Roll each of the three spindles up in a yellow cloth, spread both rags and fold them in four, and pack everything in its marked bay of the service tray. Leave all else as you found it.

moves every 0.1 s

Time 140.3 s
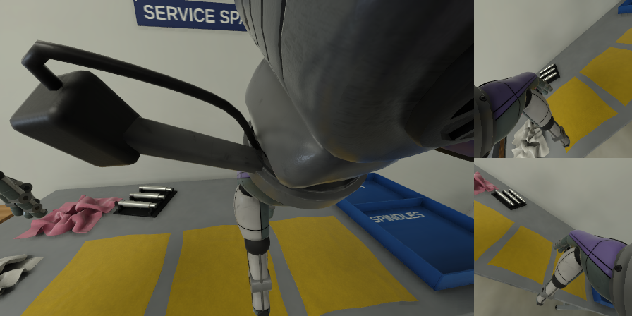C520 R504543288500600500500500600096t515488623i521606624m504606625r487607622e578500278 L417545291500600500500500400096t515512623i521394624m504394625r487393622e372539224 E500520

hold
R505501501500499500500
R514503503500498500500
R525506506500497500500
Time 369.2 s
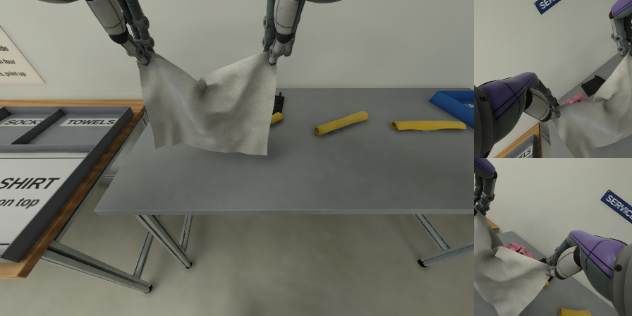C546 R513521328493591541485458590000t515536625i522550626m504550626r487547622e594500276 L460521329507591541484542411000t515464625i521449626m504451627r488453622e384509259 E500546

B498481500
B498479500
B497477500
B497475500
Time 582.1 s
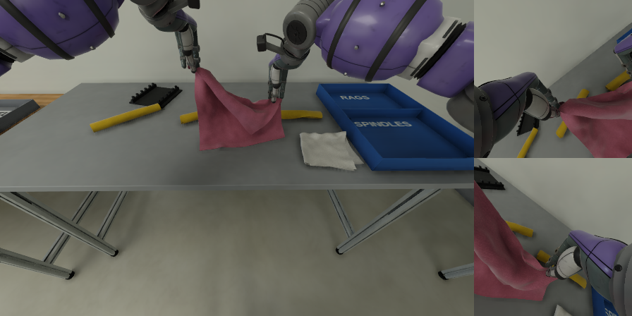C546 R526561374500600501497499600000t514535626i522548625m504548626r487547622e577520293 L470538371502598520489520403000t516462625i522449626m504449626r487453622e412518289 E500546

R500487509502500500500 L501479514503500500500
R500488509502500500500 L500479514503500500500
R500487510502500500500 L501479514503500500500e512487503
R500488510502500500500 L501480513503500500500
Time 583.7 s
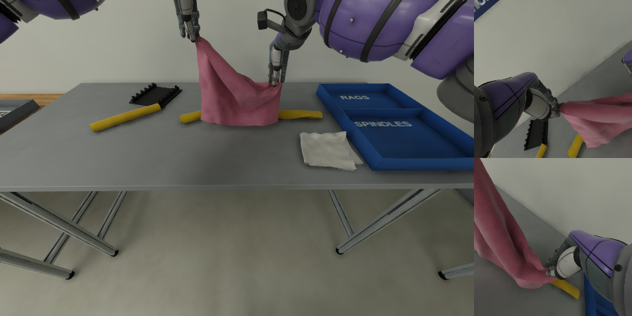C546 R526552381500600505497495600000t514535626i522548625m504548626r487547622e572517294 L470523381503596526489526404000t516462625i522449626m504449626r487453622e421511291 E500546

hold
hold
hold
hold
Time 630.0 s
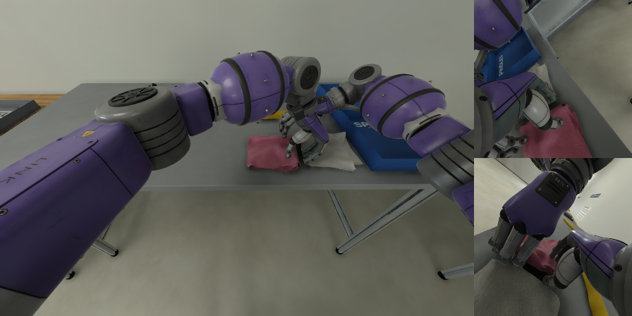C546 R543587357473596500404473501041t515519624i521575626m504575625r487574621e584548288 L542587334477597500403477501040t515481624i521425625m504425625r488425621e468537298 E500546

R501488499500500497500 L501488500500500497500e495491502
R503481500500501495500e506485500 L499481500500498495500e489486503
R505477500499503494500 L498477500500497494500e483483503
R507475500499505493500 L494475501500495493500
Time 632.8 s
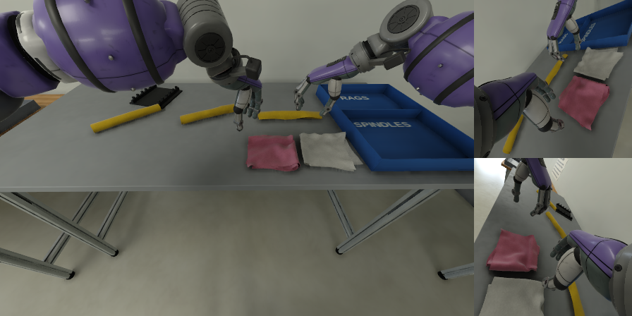C546 R551563358496600502413496550049t515515624i521579626m504579625r487580621e598533281 L503561342501600500448500414050t515486624i521421625m504421625r488421621e420517292 E500546

R497499500500508499500 L476499505500482500500
R496500499500509500500 L477502505500482500500
R494503500500510500500 L477505505500481501500
R493504500500510500500 L478505505500481501500
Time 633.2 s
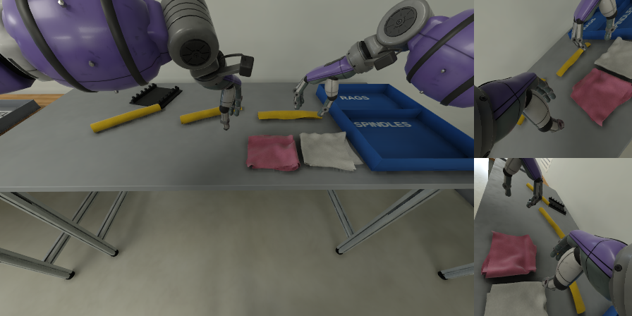C546 R549563358498600502421497561049t515515624i521579626m504579625r487580621e600532279 L493562344501600500473500404050t515486624i521421625m504421625r488421621e416516290 E500546

R493504500499510500500 L479505505500482500500
R493504499499510500500 L478505505500482500500
R493503500500509499500 L478505505500482501500
R493504500500510499500 L478505505500482501500
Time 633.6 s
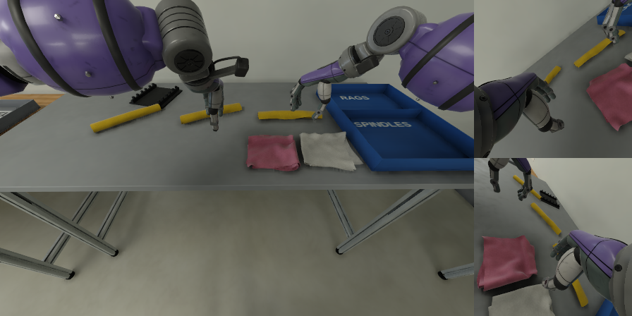C546 R547565358498600501429498571049t515515624i521579626m504579625r487580621e601532278 L485564345501600500497500400050t515486624i521421625m504421625r488421621e414516289 E500546

R493504500500510500500 L478505505500482500500e497498498
R493504499500510500500 L477506505500481500500e499498499
R493503499499510500500 L478505506500481500500e499498499
R493503500499510500500 L478505505500482500500
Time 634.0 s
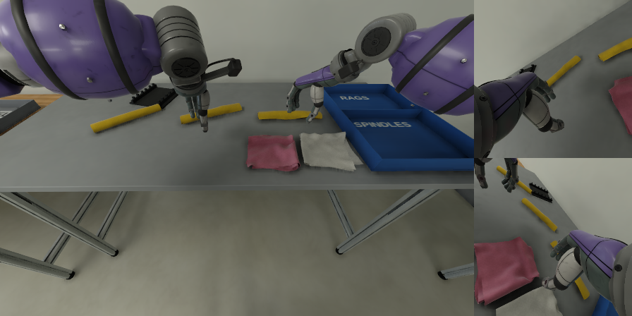C546 R544567358499600501440498580049t515515624i521579626m504579625r487580621e601532279 L475566348500600500524500403050t515486624i521421625m504421625r488421621e413516289 E500546

R492503500500510500500 L477505505500482501500
R492504499500510499500 L478506505500482501500
R493504499499509499500 L480505505500482500500
R495503500499507500500 L483504504500485500500
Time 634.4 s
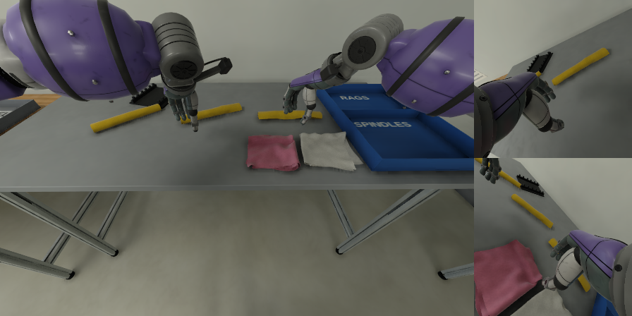C546 R540568358500600500454500589049t515515624i521579626m504579625r487580621e599532280 L465568350500600501551500414050t515486624i521421625m504421625r488421621e413517289 E500546

R496502500500506500500 L487503503500489500500
L494502501
hold
L500500500
hold
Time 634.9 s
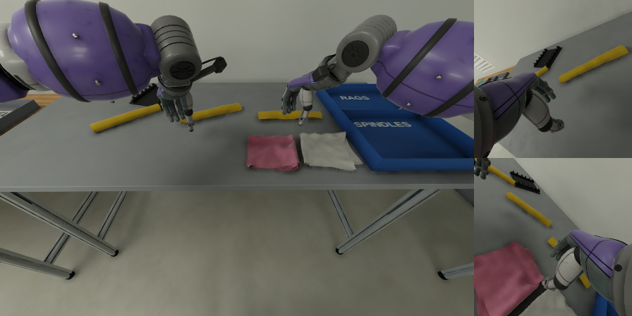C546 R539569358500600500459500591049t515515624i521579626m504579625r487580621e599532280 L461569351500600501560500420050t515486624i521421625m504421625r488421621e413518289 E500546

hold
B501503500
B504507500
B507511500
L498501501499499500500 B510516500
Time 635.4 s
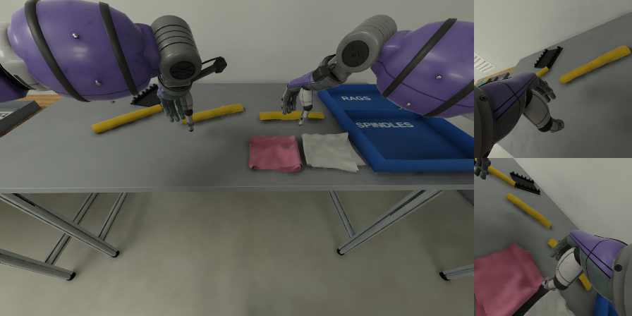C546 R539569358500600500459500591049t515515624i521579626m504579625r487580621e599532280 L461569351500600501559500420050t515486624i521421625m504421625r488421621e412518289 E500546

B512521500
L499500500500500500500 B515525500
B517528500
B518531500
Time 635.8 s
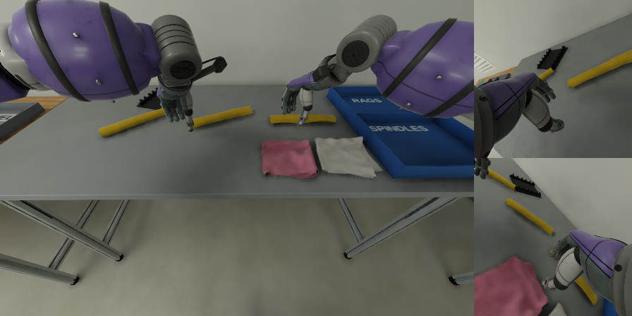C546 R539569358500600500459500591049t515515624i521579626m504579625r487580621e599532280 L461569351500600500560500420050t515486624i521421625m504421625r488421621e413518289 E500546

B519533500
B521536500
B522537500
B523539500
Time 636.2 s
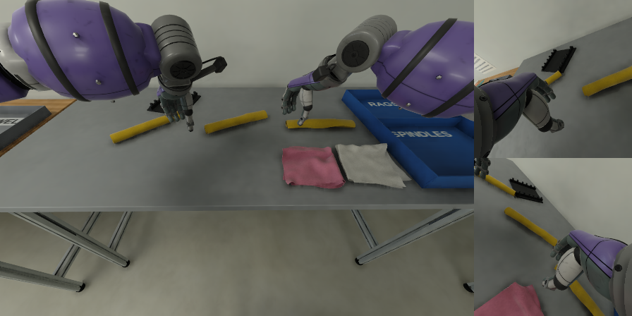C546 R539569358500600500459500591049t515515624i521579626m504579625r487580621e599532280 L461569351500600500560500420050t515486624i521421625m504421625r488421621e413518289 E500546

B524539500
B523538500
L501500500 B522537500
B521536500
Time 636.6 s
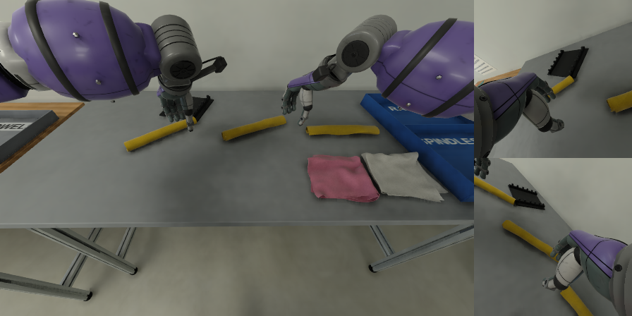C546 R539569358500600500459500591049t515515624i521579626m504579625r487580621e597532281 L461569351500600500560500420050t515486624i521421625m504421625r488421621e411518290 E500546

B520533500
B518531500
B516528500
B514524500
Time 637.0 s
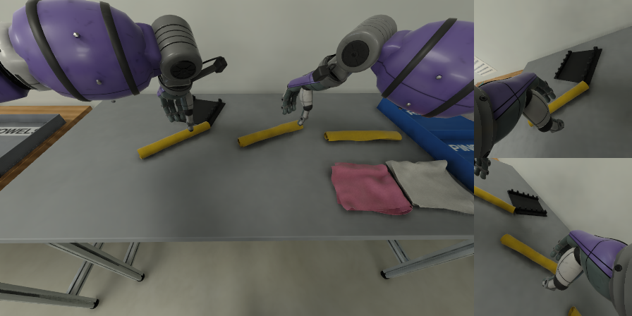C546 R539569358500600500459500591049t515515624i521579626m504579625r487580621e599532280 L461569351500600500560500420050t515486624i521421625m504421625r488421621e413518289 E500546

B512520500
B510516500
B507511500
B504506500
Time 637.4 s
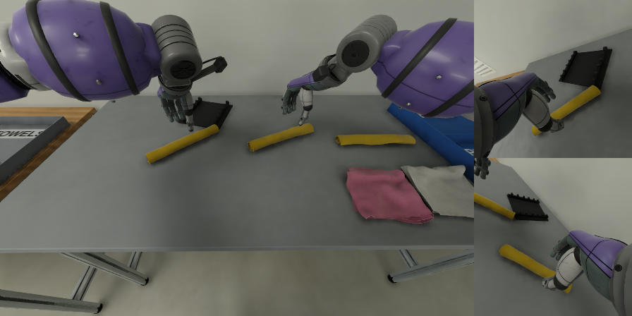C546 R539569357500600500459500591049t515515624i521579626m504579625r487580621e599531280 L462569351500600500560500420050t515486624i521421625m504421625r488421621e413518289 E500546

hold
hold
hold
hold
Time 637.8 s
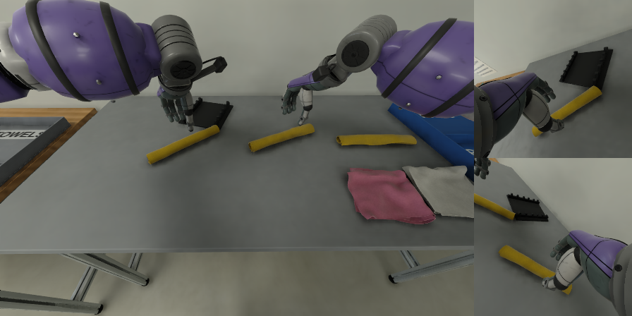C546 R539569358500600500459500591049t515515624i521579626m504579625r487580621e599532280 L461569351500600500560500420050t515486624i521421625m504421625r488421621e413518289 E500546

hold
R499504502 L498504501
R499509503 L496509503500499500500
R498516505 L494515505
R497519506 L492518507500498500500
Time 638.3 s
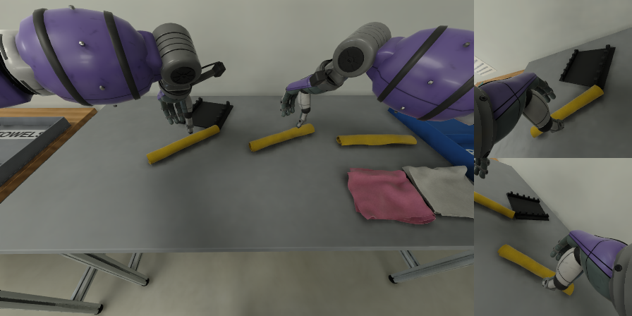C546 R539571358500600500459500591049t515515624i521579626m504579625r487580621e598533281 L460572352500600500560500420050t515486624i521421625m504421625r488421621e412519289 E500546

R496521507 L492521507
R497521506500501500500 L493521506500499500500
R498521505 L494521504500499500500
R499522503 L496521503500499500500
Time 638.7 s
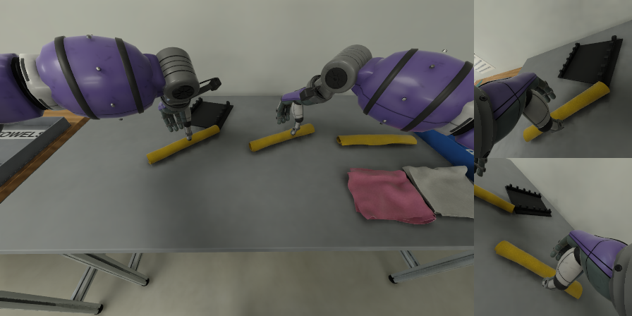C546 R538581361500600500460500591049t515515624i521579626m504579625r487580621e596537282 L457581354500600500562500422050t515486624i521421625m504421625r488421621e412524289 E500546

R499522502 L497521502e501506501
R499522501 L498521501
R500517501 L499517501
R500514500 L500513500
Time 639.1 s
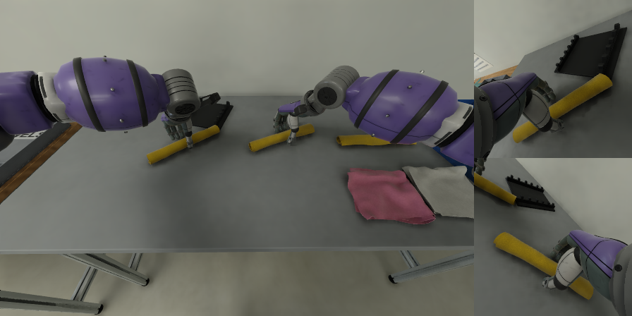C546 R537590362500600500460500591049t515515624i521579626m504579625r487580621e595541282 L456590355500600500563500422050t515486624i521421625m504421625r488421621e412528290 E500546

R500507500 L501506500
hold
hold
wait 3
R501500500
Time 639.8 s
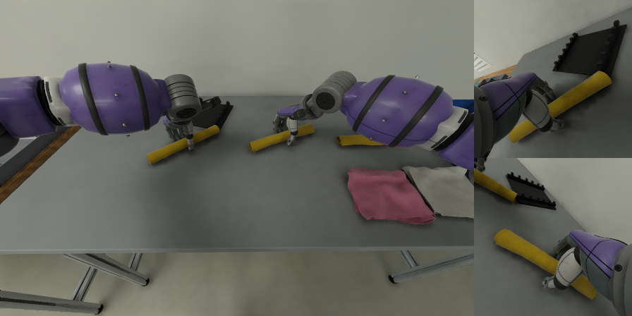C546 R537592362500600500460500591049t515515624i521579626m504579625r487580621e595542282 L456592355500600500563500422050t515486624i521421625m504421625r488421621e413529290 E500546

hold
R501500500
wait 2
Rt500504500i500497500m500497500r500497500 Lt500496500i500503500m500502500r500503500
Rt500506500i500495500m500495500r500495500 Lt500494500i500505500m500505500r500505500
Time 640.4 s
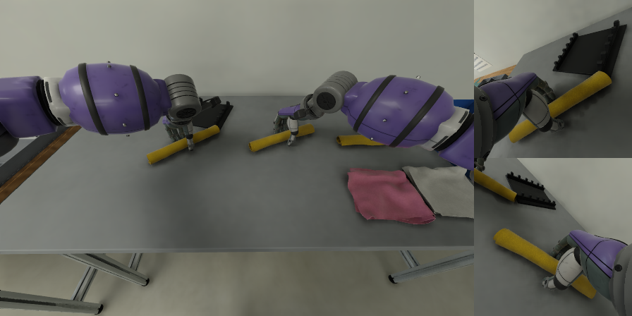C546 R538592362500600500460500591049t515515624i521579626m504579625r487580621e596542282 L456592355500600500563500422050t515485624i521421625m504421625r488421621e413529290 E500546

Ri500495500r500495500 Lt500494500i500505500r500505500
Rt500504500i500494500m500495500r500495500 Lt500496500i500505500m500504500r500505500
Rt500503500i500494500m500495500r500495500 Lt500496500i500505500m500504500r500505500
Rt500503500i500494500m500495500r500495500 Li500505500m500504500r500505500
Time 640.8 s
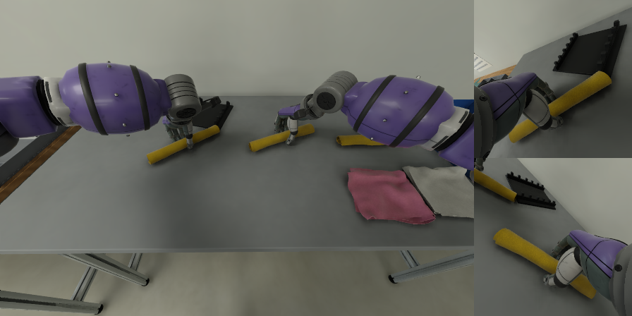C546 R538592362500600500460500591035t515521624i521571626m504572625r487573622e596542282 L456592355500600500563500422036t515479624i521428625m504427625r488428621e413529290 E500546

Rt500503500i500494500m500495500r500495500 Lt500496500i500505500m500504500r500505500
Rt500503500i500494500m500495500r500495500 Lt500496500i500505500m500504500r500505500
Rt500504500i500493499m500495500r500495500 Lt500496500i500505500m500504500r500505500
Rt500504500i500493499m500495500r500495500 Lt500496500i500506500m500504500r500505500
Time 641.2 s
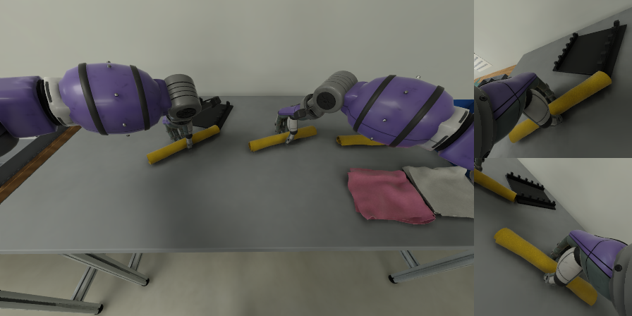C546 R538592362500600500460500591026t515525624i521566626m504566625r487567622e596542282 L456592355500600500563500422027t515475625i521433626m504432625r488434622e413529290 E500546

Rt500504500i500493499m500495500r500495500 Lt500495500i500506500m500504501r500505500
Rt500505500m500495500r500495500 Lt500494499i500507499m500504500r500505500
Rt500502500i500499500m500494500r500495500 Lt500498499i500503499m500505500r500506500
Rm500494499r500494500 Li500503499m500506500r500507499
